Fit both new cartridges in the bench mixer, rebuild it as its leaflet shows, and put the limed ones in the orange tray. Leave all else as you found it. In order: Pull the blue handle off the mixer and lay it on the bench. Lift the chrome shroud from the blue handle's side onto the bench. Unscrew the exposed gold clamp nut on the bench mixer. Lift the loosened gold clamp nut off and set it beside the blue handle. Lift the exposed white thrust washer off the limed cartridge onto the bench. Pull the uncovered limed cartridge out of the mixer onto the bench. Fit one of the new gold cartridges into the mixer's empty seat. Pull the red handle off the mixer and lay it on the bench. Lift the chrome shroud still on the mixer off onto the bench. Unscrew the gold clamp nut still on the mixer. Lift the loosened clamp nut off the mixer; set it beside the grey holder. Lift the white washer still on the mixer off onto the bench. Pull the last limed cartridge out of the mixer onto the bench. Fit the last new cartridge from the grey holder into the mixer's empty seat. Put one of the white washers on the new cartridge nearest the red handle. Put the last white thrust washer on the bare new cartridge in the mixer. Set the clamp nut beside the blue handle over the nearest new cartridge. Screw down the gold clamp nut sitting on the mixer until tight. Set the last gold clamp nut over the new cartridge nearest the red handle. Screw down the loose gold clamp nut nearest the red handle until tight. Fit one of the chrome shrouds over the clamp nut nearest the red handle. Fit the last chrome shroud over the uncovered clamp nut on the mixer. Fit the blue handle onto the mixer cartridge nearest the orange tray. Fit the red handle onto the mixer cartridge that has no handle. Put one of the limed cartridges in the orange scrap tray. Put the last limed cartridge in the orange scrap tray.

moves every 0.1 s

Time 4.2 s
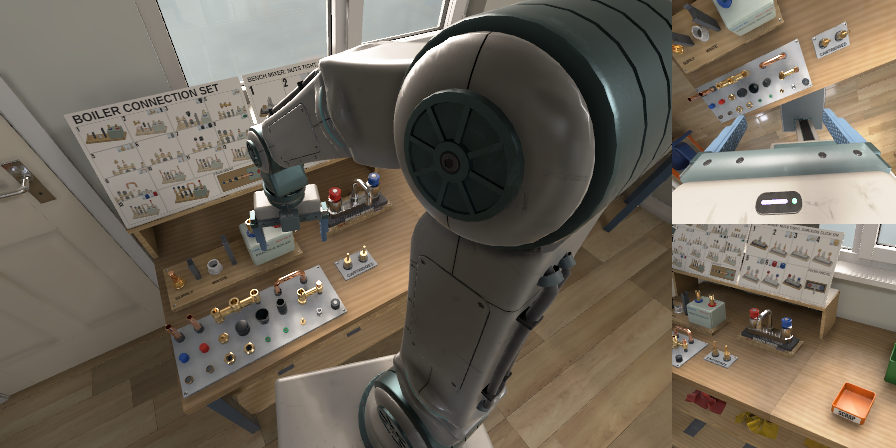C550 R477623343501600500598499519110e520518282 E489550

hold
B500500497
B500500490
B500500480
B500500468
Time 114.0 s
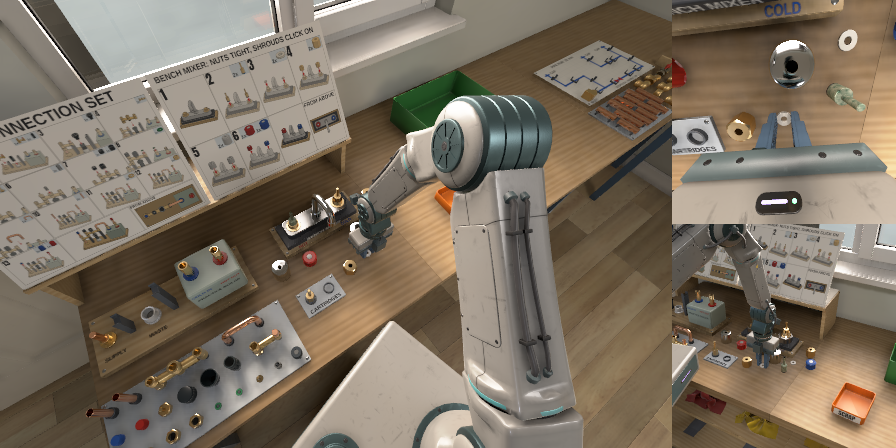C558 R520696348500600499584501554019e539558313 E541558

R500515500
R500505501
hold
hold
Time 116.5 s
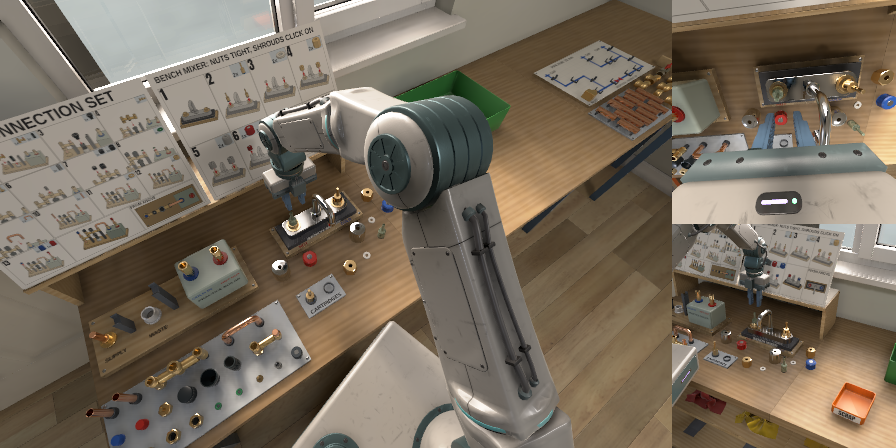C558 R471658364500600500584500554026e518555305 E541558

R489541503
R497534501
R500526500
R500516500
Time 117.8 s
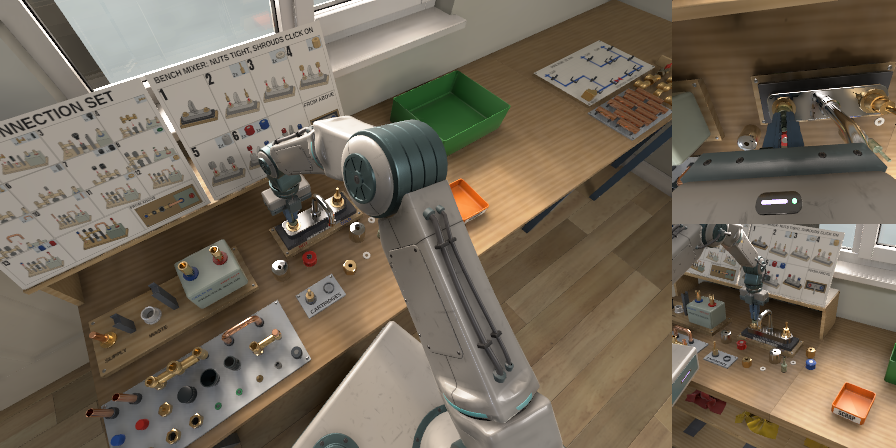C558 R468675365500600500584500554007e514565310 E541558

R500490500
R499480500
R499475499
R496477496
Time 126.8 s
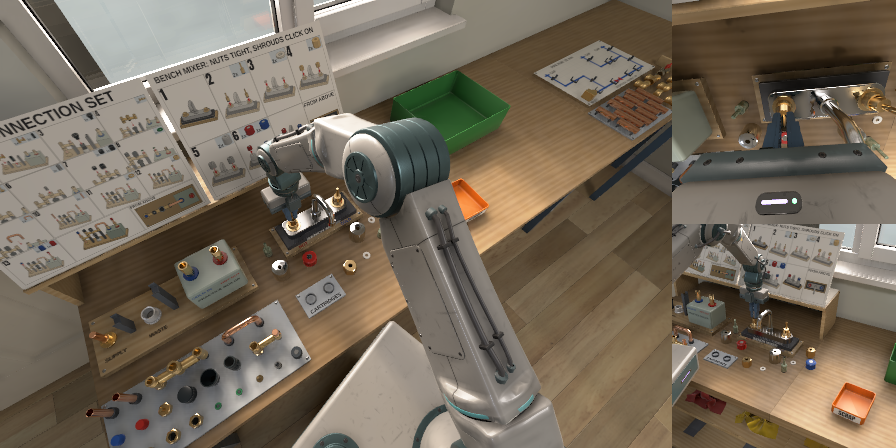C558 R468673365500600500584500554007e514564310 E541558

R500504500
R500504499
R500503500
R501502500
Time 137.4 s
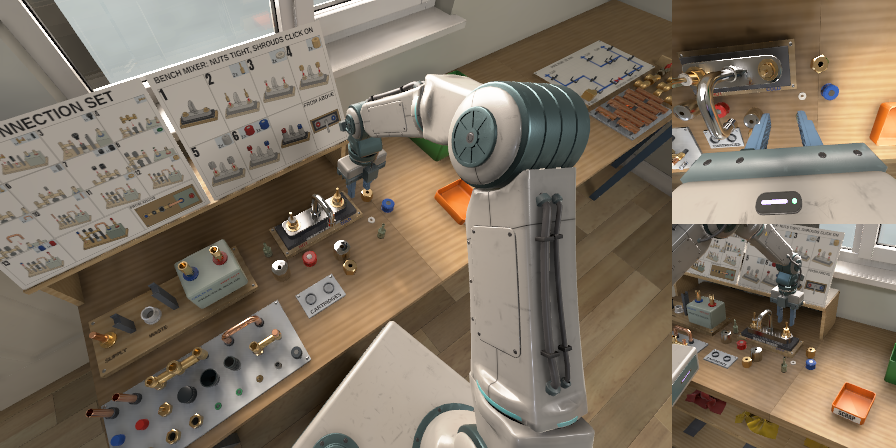C558 R515661376500600500584500554038e541552308 E541558

R534544508
R527549506
R518553504
R510553502
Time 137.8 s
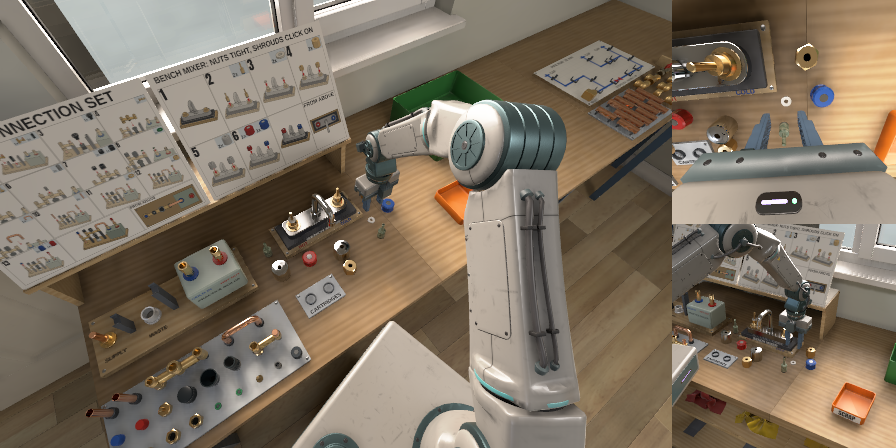C558 R525681378500600500584500554038e546562316 E541558

R505546501
R502537500
R500523500
R499512499
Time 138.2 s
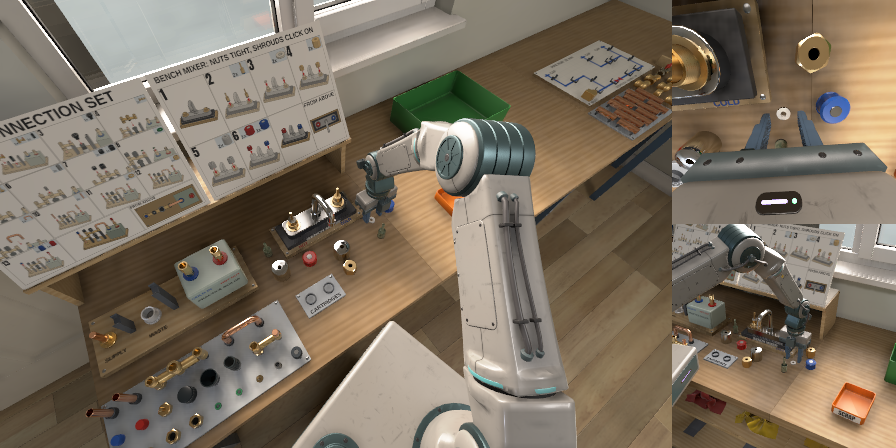C558 R526695378500600500584500554038e546573321 E541558

R500504500
hold
hold
hold
R500505499
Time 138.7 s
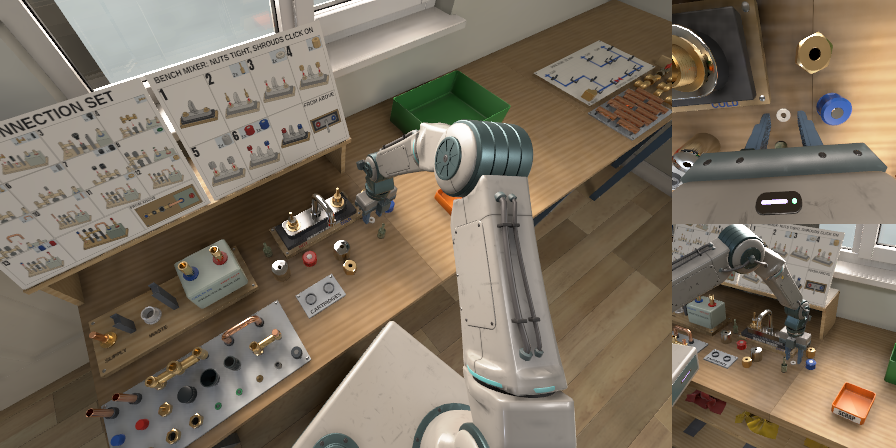C558 R526696379500600500584500554038e546573321 E541558

R500509499500500499500
R500508500
hold
R501500500
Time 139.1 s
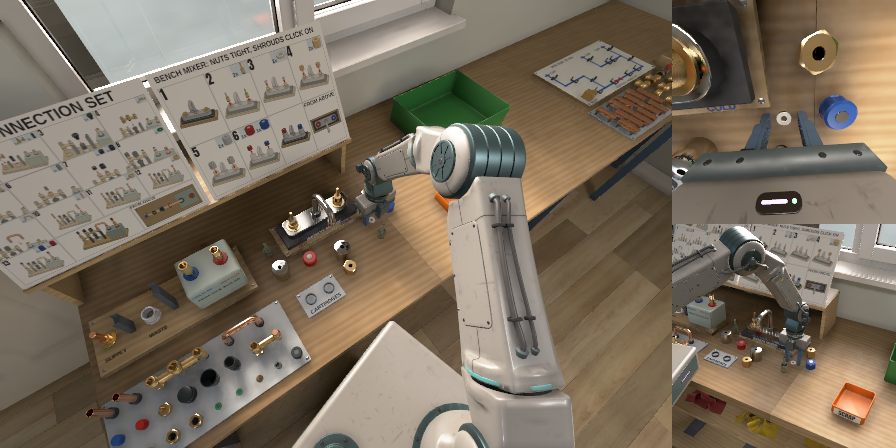C558 R526698378501600500584499554038e545575322 E541558

hold
hold
hold
R500499500500500500462
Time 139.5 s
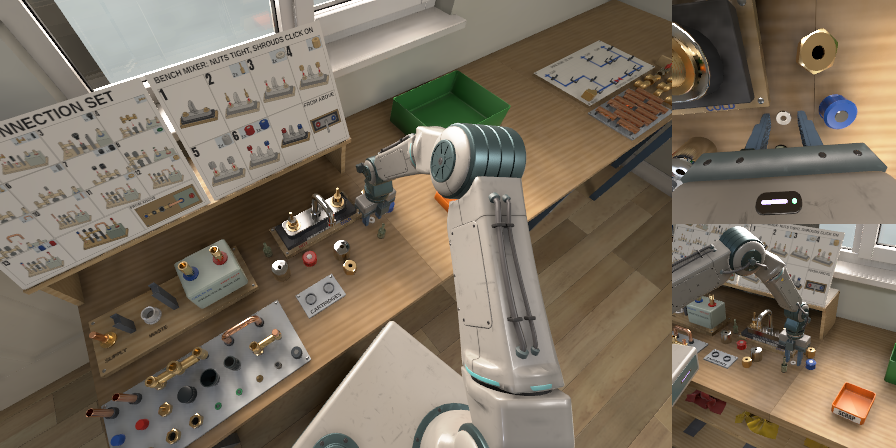C558 R526698378501600500584499554038e545575322 E541558

hold
R500500500
hold
R499493500
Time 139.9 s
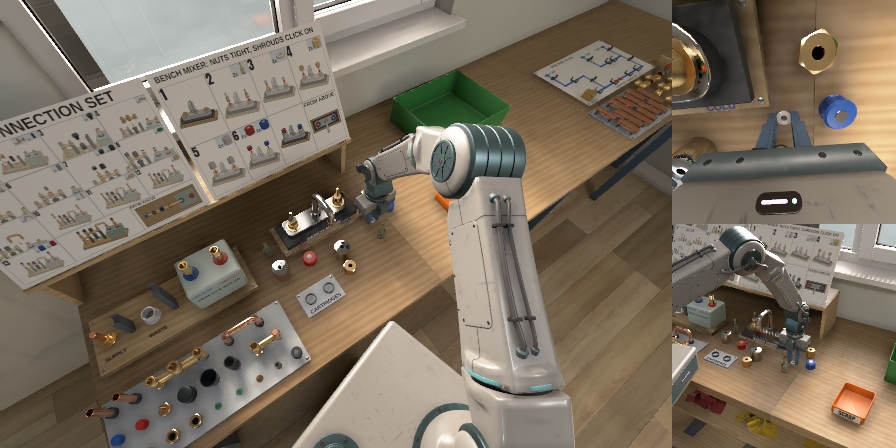C558 R526698378501600500584499554019e545575322 E541558

R498482501
R493467502
R486457503
R478452505
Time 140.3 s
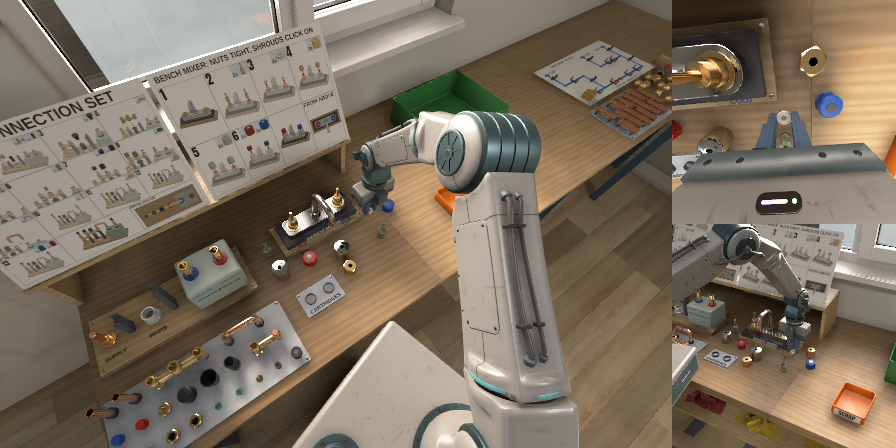C558 R522684380501600500584499554019e544568319 E541558

R471453506
R465457508
R461462509
R461472509
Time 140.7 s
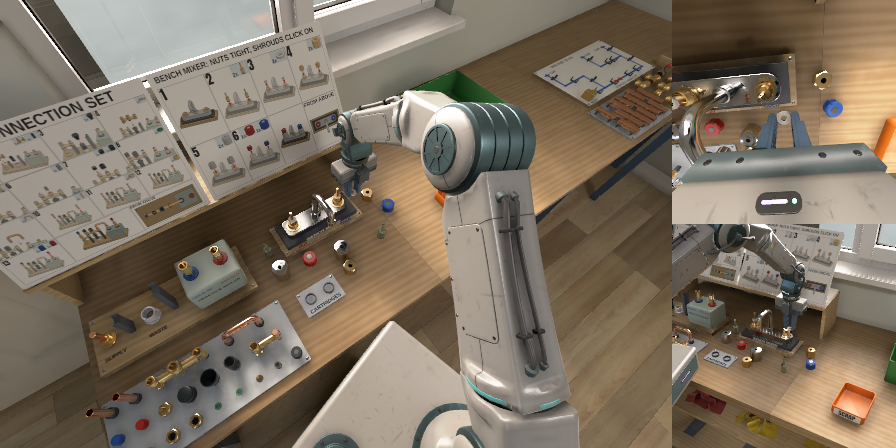C558 R508667383501600500584499554019e537562315 E541558

R465484508500500501500
R476496505
R488503503
R496504501
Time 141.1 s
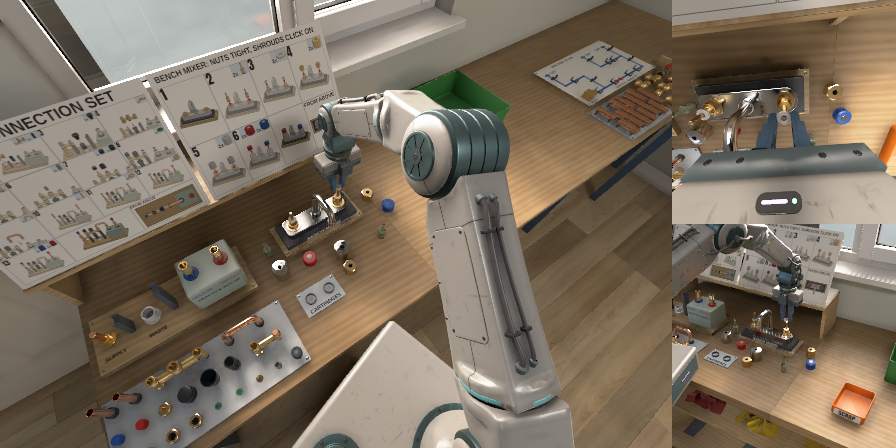C558 R499666385500600500584500554019e532564315 E541558

hold
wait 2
R501501500
R501501499
R502502499
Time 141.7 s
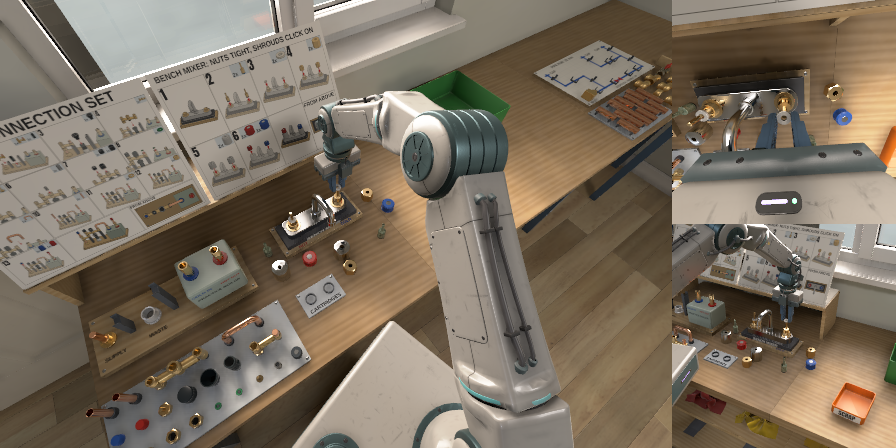C558 R499666385500600500584500554019e532565316 E541558

R501504499
R501505500
R500506500
R500506500
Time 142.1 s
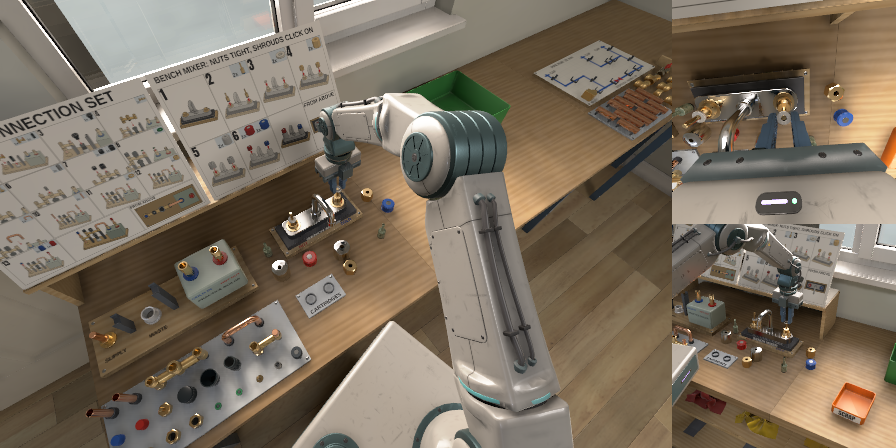C558 R500668385500600500584500554019e532565316 E541558

R500506499
R500505500
R500505500
R500505500
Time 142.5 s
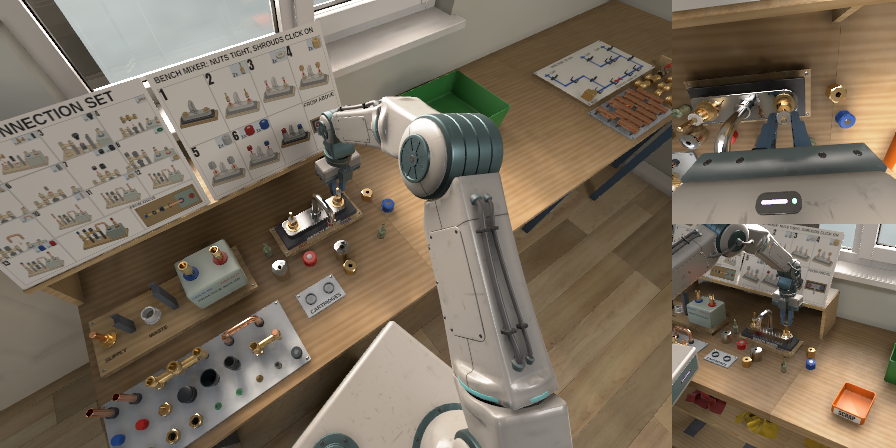C558 R499670385500600500584500554019e532567317 E541558

R500506500
R500506500
R500505500
R500505499
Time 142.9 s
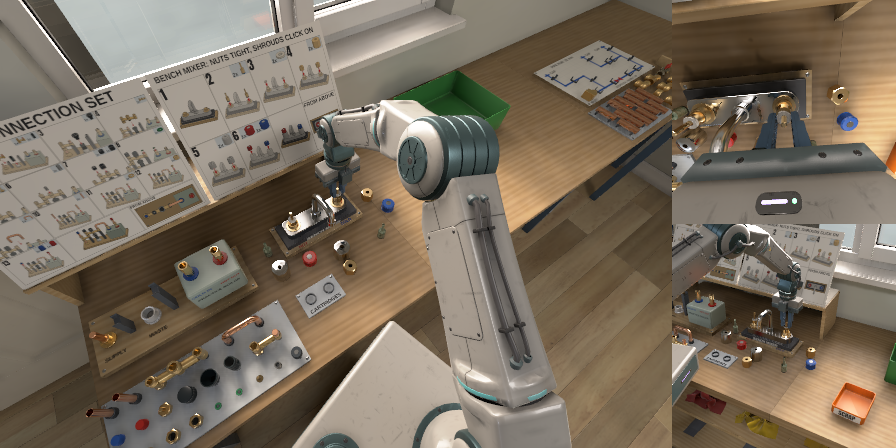C558 R499673385500600500584500554019e531568317 E541558

R500505499
R501506499
R501506500
R500504500
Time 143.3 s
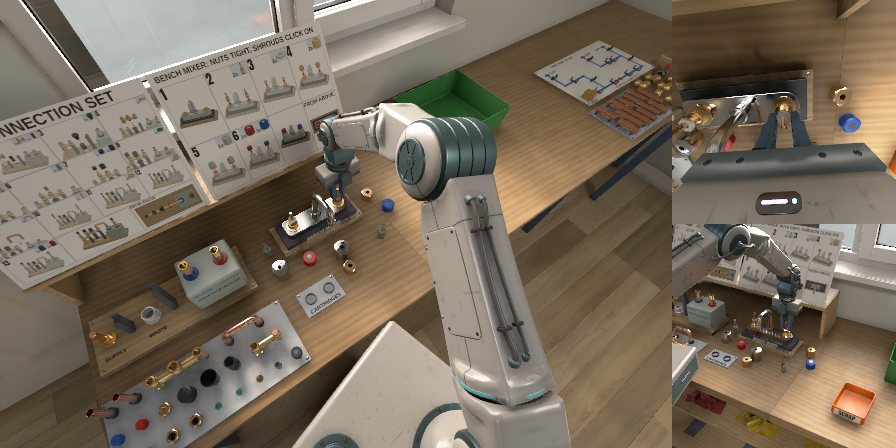C558 R500675385500600500584500554019e531569318 E541558

R500502500
hold
hold
R500501500500500500519
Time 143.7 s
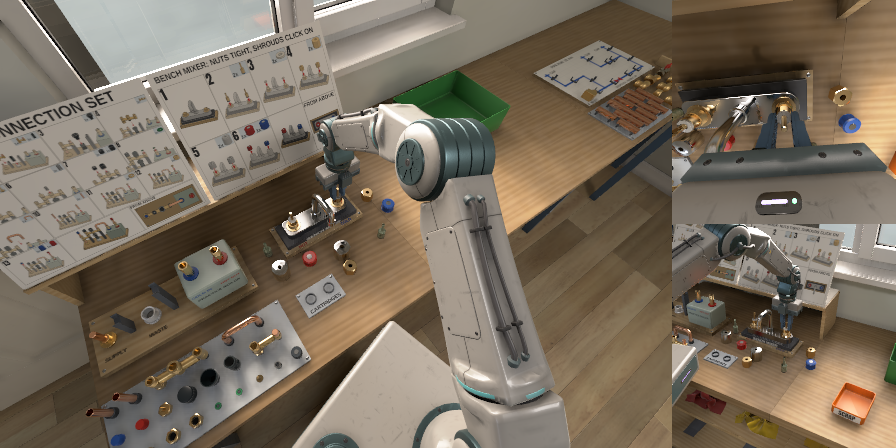C558 R499675385500600500584500554025e531569318 E541558

R501497500
R503482502
R508468505500501500500
R519470512500502500500
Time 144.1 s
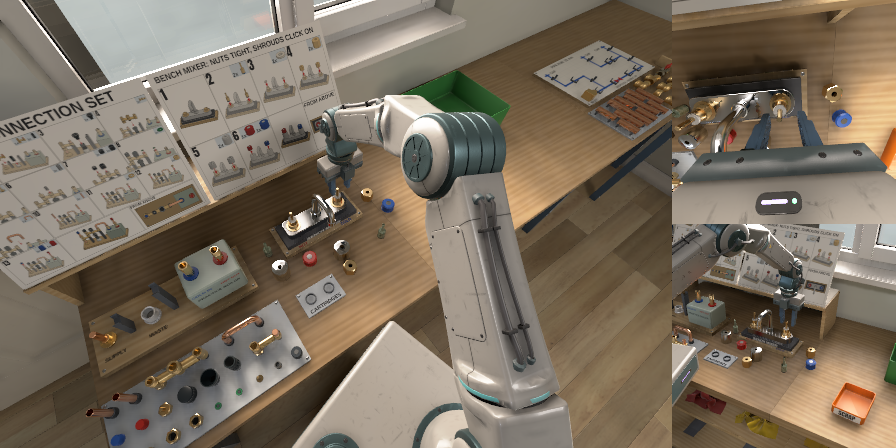C558 R502667386500600500585500553038e532566317 E541558

R529483519500502500514
R537505524499502500500
R539522526500502500500
R536537523500502500500
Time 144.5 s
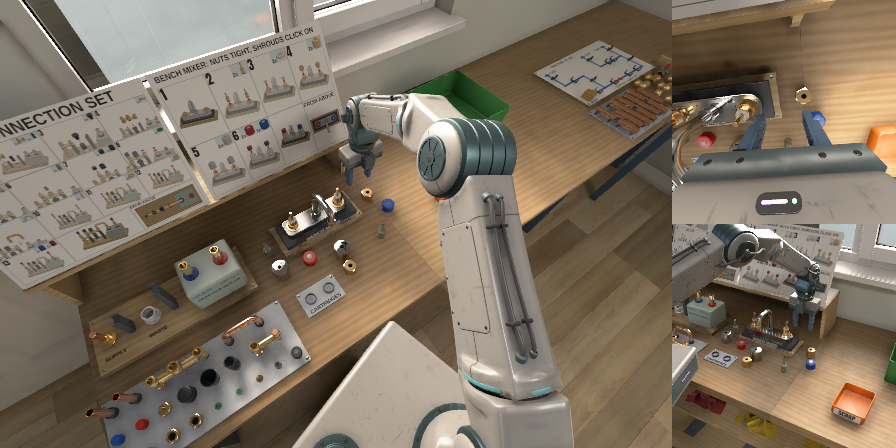C558 R516671396500600500586500551052e539571320 E541558

R529544519500502500500
R519543512500502500500
R511537507501502500500
R505524503501503500500
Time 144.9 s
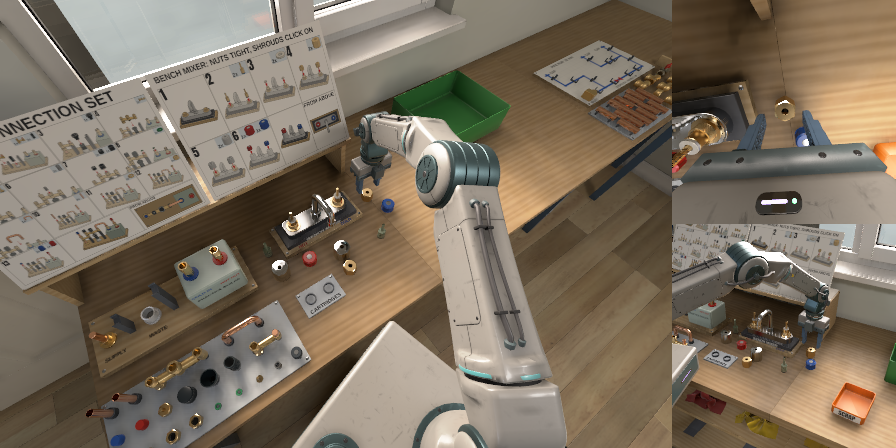C558 R523687400500600500588500548052e542586325 E541558

R502513501
R500504500
hold
hold
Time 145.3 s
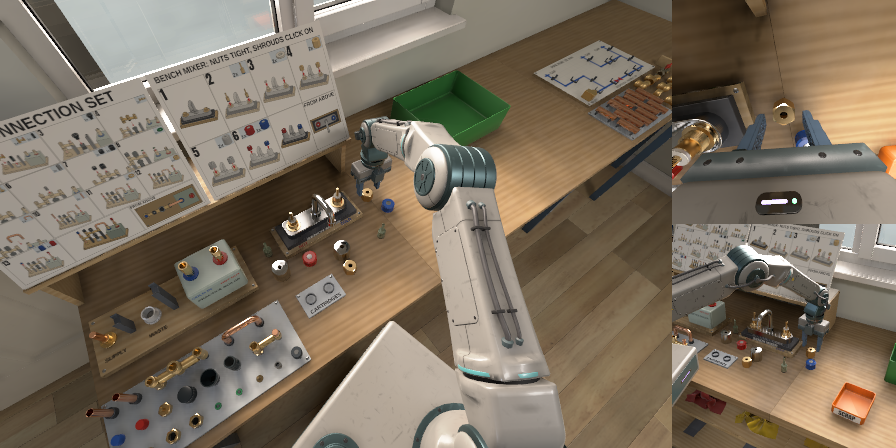C558 R524689400500600500588500547052e542588326 E541558

hold
R500509500
R500518500
R500520499
R500515500
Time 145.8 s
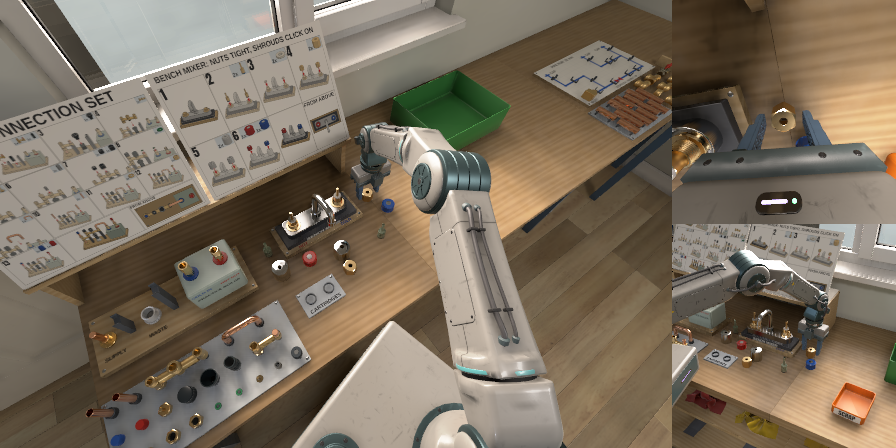C558 R524695400500600500588500547052e542592326 E541558

R500508499
R500503500
R500500500500501500500
hold
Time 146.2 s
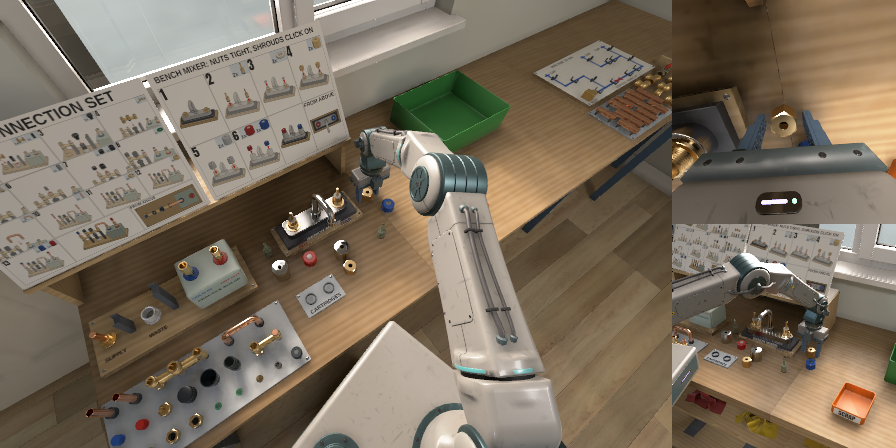C558 R524697400500600500588500547052e542594327 E541558

hold
R500500500500500500460
R500499500500500500460
R500500500500500500460
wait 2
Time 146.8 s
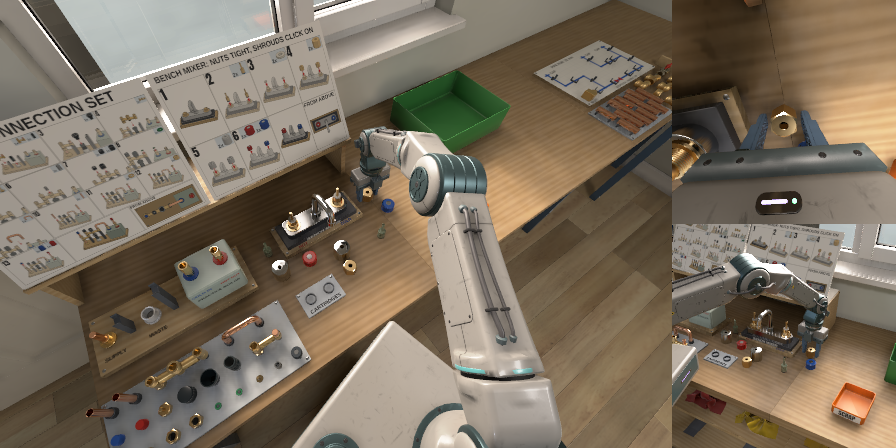C558 R524697400500600500589500546034e541594327 E541558

R500499500500500500460
R500499500500500500490
R500499500500500500490
R500498500500498500490
R500489499500492500500
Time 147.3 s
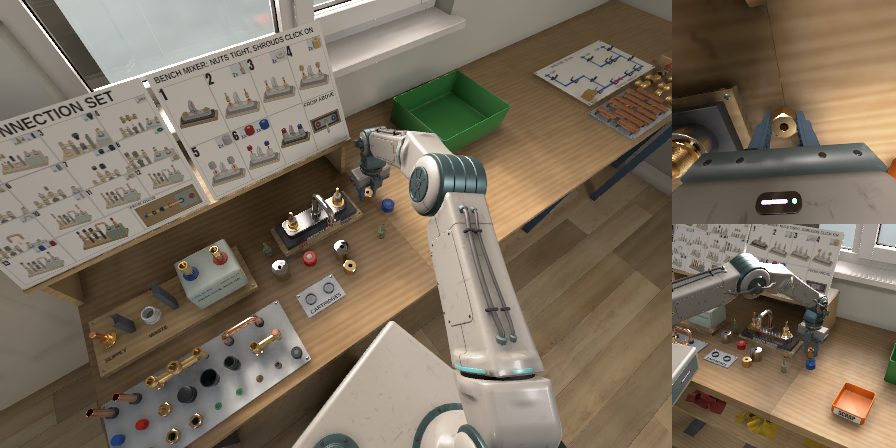C558 R523696400500600500588500548033e541594327 E541558

R498478498500485500500
R495466496501482500500
R491458494500481500500
R485454491500481500500
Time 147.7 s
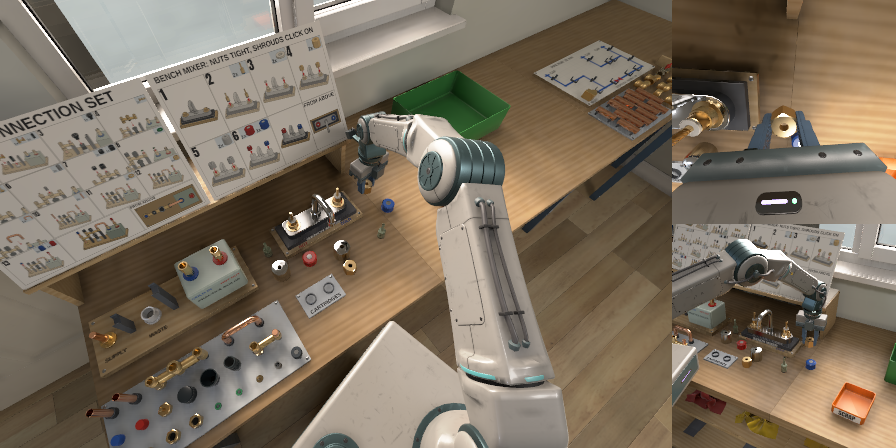C558 R521682399500600500573500569033e543584325 E541558

R481456488500481500500
R478458485500480500500
R476460484499480500500
R472463482499481500500
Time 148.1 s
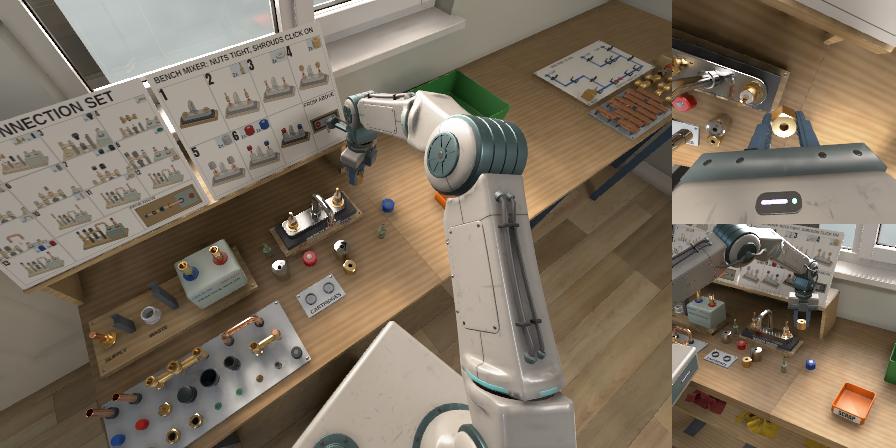C558 R512665393500600500551500586033e542570320 E541558

R470469481500481500500
R471480481500481500500
R475493483500481500500
R483512489500481500500
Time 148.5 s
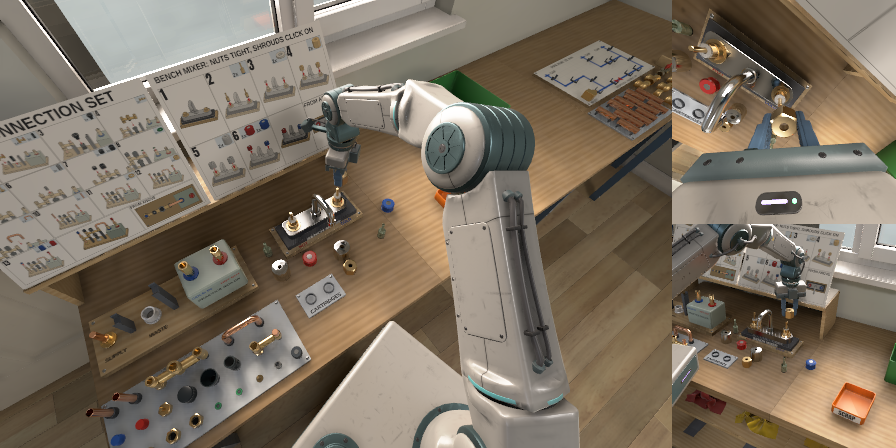C558 R500659386500600500525500597033e538563316 E541558

R492525495500481500500
R498529498500481500500
R501523500500481500500
R500514500500481500500
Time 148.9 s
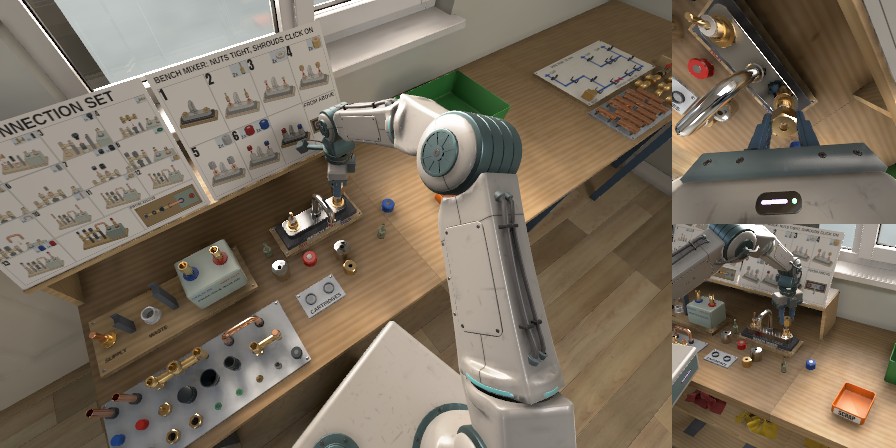C558 R499669385500600500498500600033e539568318 E541558

R500509500500482500500
R500504500500488500500
hold
hold
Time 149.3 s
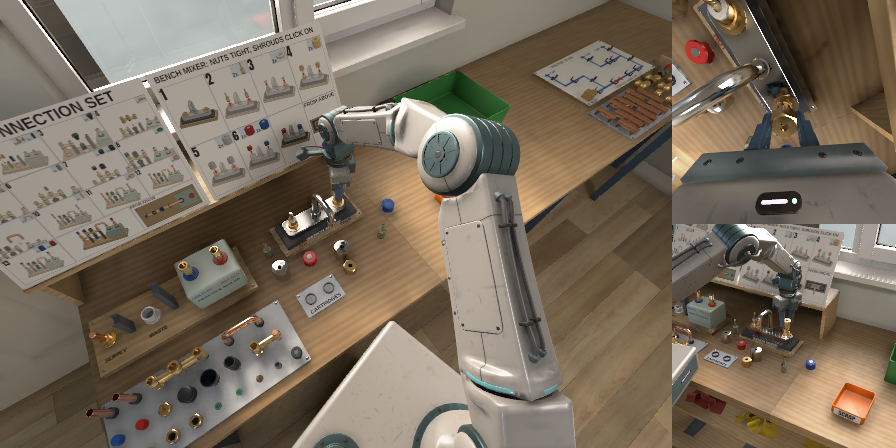C558 R499671385500600500484500599033e540570320 E541558

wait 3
R500500499
R500502499
R500504500
R500505500
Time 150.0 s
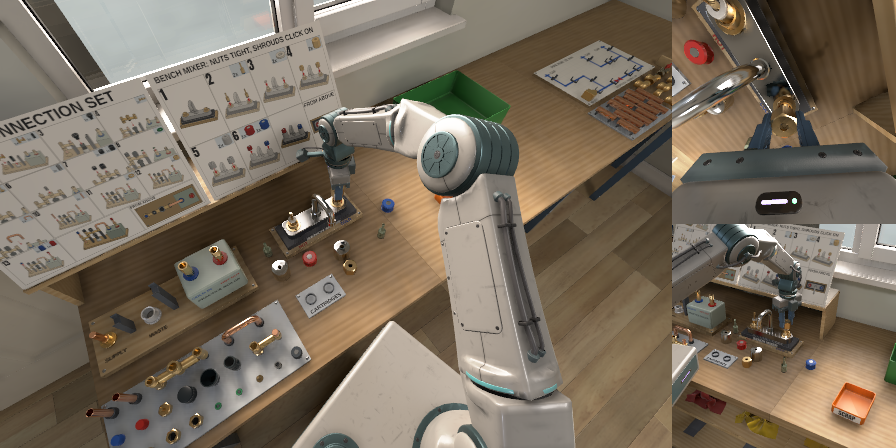C558 R499672385500600500484500599033e539571320 E541558

R500505500
R500505500
R500505500501500500500e503504502
R500506500
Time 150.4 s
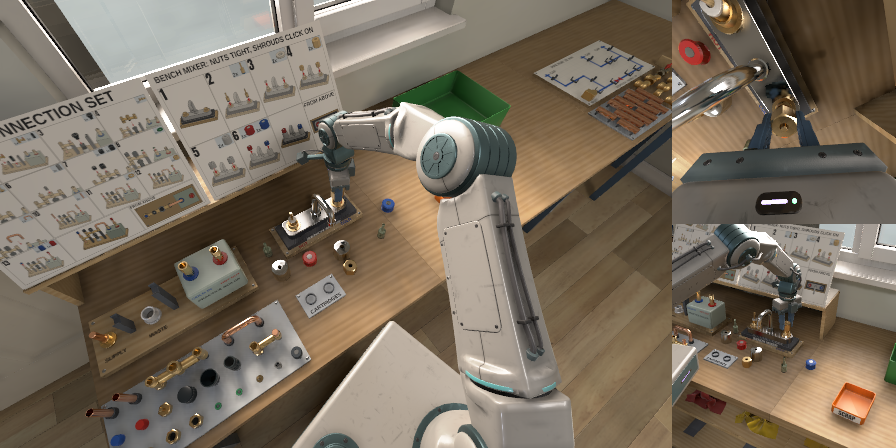C558 R499674385500600500484500599033e540572320 E541558

R500506499
R500505500
R500505500
R501505500
